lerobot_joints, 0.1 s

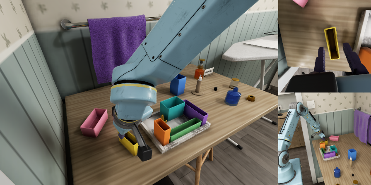R joints -52 43 -3 98 -33 28 53, 465 430 77, 34 8 -94, 23 -97 0, 38. Torso joints 466. Base. Camera 193 512 385, 76 -39 -52, -48 -88 -4
{"j1.pos": -52.5, "j2.pos": 43.1, "j3.pos": -2.6, "j4.pos": 98.4, "j5.pos": -33.4, "j6.pos": 28.5, "j7.pos": 52.9, "grip.pos": 53, "t1.pos": 465.7, "forward.pos": 0.0, "left.pos": 0.0, "turn_left.pos": 0.0}

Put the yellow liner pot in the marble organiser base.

{"j1.pos": -52.8, "j2.pos": 43.9, "j3.pos": -3.0, "j4.pos": 98.6, "j5.pos": -33.4, "j6.pos": 27.4, "j7.pos": 53.7, "grip.pos": 53, "t1.pos": 465.7, "forward.pos": 0.0, "left.pos": -0.2, "turn_left.pos": 0.0}
